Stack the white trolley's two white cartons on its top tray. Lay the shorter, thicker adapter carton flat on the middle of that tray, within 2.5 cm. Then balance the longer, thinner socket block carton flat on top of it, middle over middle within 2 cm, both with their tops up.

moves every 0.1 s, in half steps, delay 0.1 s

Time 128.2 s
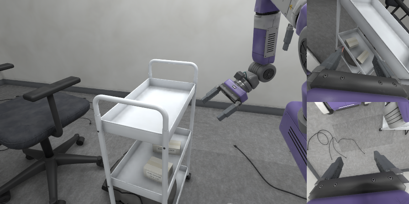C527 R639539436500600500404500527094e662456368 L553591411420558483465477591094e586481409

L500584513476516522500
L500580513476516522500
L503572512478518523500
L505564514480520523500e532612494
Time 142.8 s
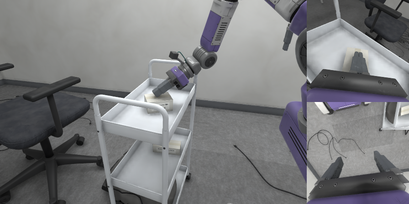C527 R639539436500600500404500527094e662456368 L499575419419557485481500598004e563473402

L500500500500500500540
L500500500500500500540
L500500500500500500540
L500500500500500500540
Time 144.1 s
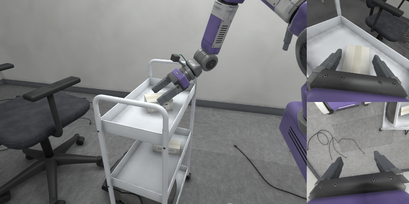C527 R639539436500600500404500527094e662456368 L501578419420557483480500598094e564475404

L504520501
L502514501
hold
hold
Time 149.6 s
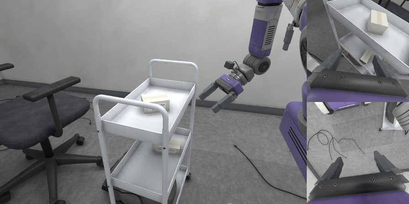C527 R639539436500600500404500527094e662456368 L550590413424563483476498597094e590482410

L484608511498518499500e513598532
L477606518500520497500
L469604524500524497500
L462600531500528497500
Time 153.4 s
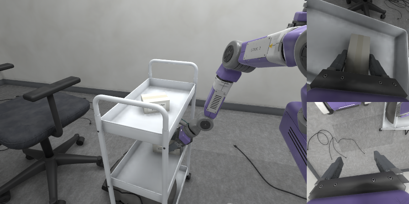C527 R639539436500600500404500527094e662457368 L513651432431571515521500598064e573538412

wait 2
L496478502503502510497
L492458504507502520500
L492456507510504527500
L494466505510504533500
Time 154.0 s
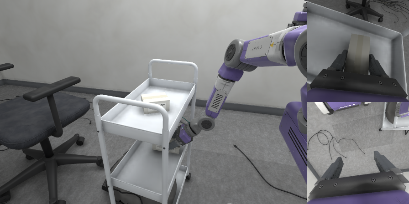C527 R639539436500600500404500527094e662457368 L512647433426566517522499598064e576537413

L499468502511504536500
L507458500511502536497
L522444491510500530500
L538434483507496520497
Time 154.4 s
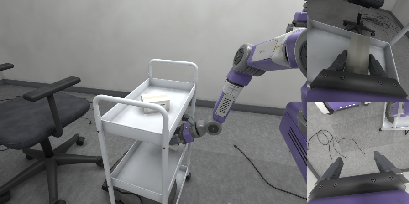C527 R639539436500600500404500527094e662457368 L512639433414545523525498597064e584541412

L551436476502490507500
L562442471498484496500
L572454464495480484500e519412514
L579462462494478475500e506404512
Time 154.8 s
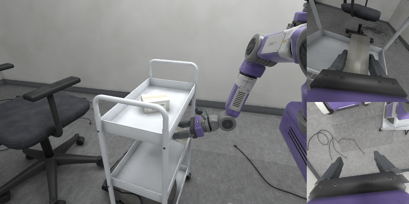C527 R639539436500600500404500527094e662457368 L522626429409538519519497598063e593531414

L579468462494478471500e497406508
L577468460496476469500
L576456462497474470500
L576446462498474473500
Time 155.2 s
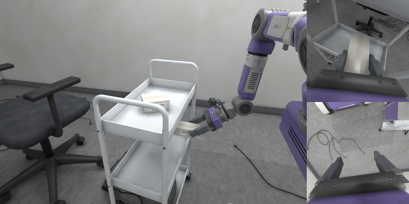C527 R639539436500600500404500527094e662456368 L541617419418557501500498600063e593506416

L571430466500474480500
L562418467501474486500
L549406472501478488500
L537398478500480490500
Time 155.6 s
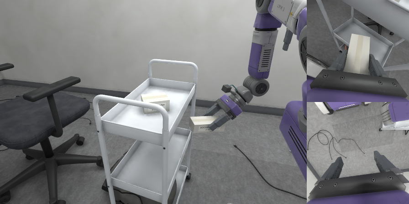C527 R639539436500600500404500527094e662456368 L554604413427567489484499599063e591490412

L521394486499484494500
L503392492500490497500
L481394498
L459402504
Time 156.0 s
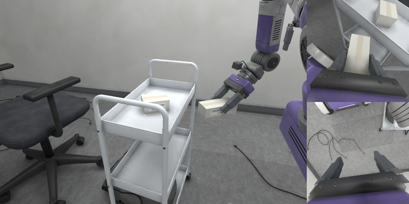C527 R639539436500600500404500527094e662456368 L558581409431570481473500596063e585469403

L433420512500500500500
L414436518500504500500
L403454522500508500500
L398470523500508500500
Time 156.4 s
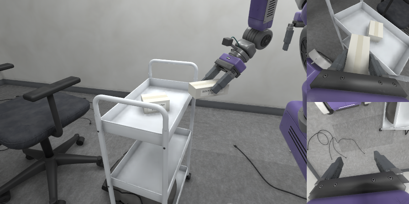C527 R639539436500600500404500527094e662456368 L546564411432571482474500597063e573455390

L394482525499506502500
L392490524499506502500
L396498522
L404506518502502501500
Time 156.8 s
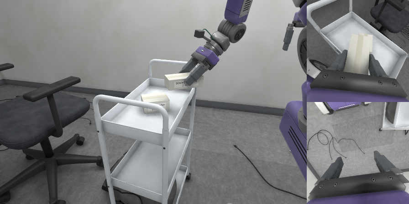C527 R639539436500600500404500527094e662456368 L520559417431571485479501598063e562454386

L418514513
L431522508
L446526502
L461524498
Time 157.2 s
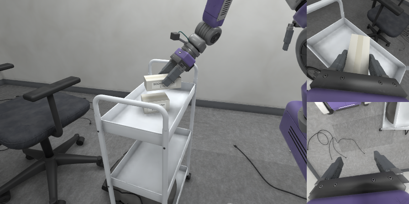C527 R639539436500600500404500527094e662456368 L505562419431571485480500598063e558458388

L480514500
hold
hold
hold
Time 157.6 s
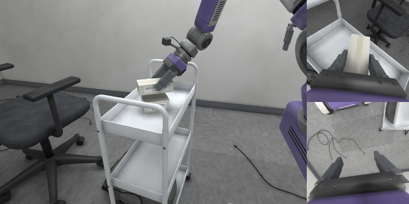C527 R639539436500600500404500527094e662456368 L500565419431571486480500598063e557461390

L500514500e493510502
L500526500500498500500e494518511
L500530500
L502522501
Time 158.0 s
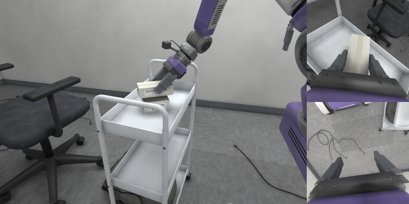C527 R639539436500600500404500527094e662457368 L499569419431571485479500598063e556463391

L501516498
L501512498
L500506500
hold
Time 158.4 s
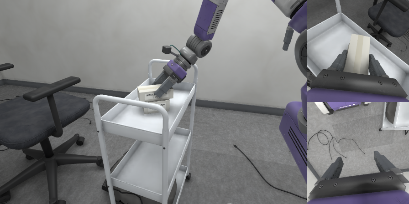C527 R639539436500600500404500527094e662456368 L500572419431571485479500598063e556466394

hold
hold
L500500500500500500531
hold
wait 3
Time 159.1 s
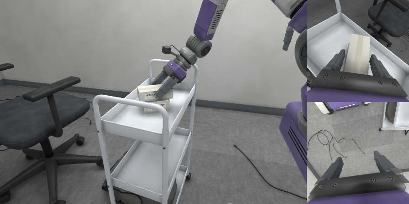C527 R639539436500600500404500527094e662456368 L500572419431571485479500598083e556466394

hold
hold
hold
L513480502
L526458505
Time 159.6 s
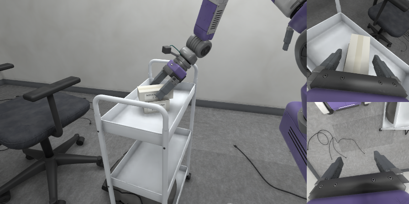C527 R639539436500600500404500527094e662456368 L500572419431571485479500598094e556466394

L540442507
L546438509
L547440510
L547444510
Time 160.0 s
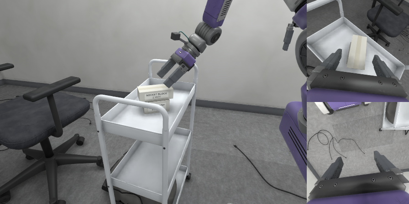C527 R639539436500600500404500527094e662456368 L508560421431571485479500598094e559458388

L541452508
L532460507
L519478504
hold
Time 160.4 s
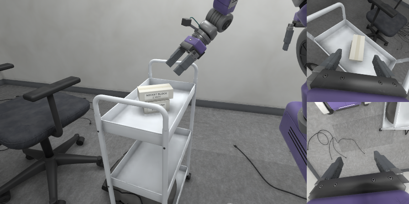C527 R639539436500600500404500527094e662456368 L516550422431571485479500598094e561452382

L500500500500500500500
hold
hold
hold
hold
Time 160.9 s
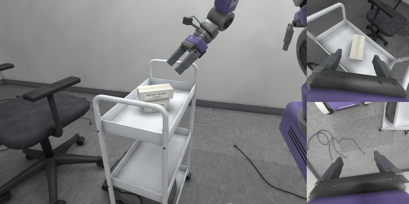C527 R639539436500600500404500527094e662456368 L517550423431571485479500598094e561452382

hold
hold
hold
hold
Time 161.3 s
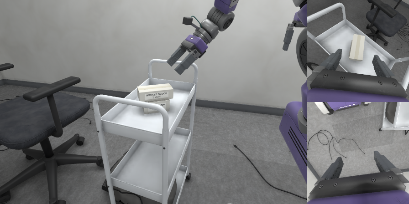C527 R639539436500600500404500527094e662456368 L517550423431571485479500598094e561452382

hold
hold
hold
hold
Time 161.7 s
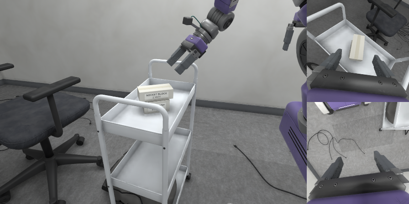C527 R639539436500600500404500527094e662456368 L517550423431571485479500598094e561452382

done
